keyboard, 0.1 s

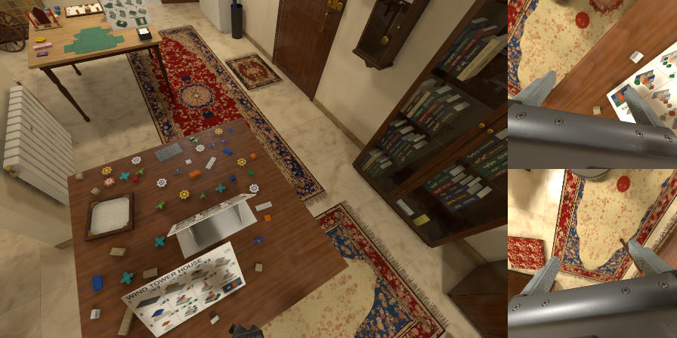R 448 829 -321, 0 100 0, -87 0 49, 110. L 26 920 -86, 0 100 0, -87 0 49, 110. Base. Camera 1156, 4 83 55, 100 -5 0

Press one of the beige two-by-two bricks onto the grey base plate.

B -9 0 0.3
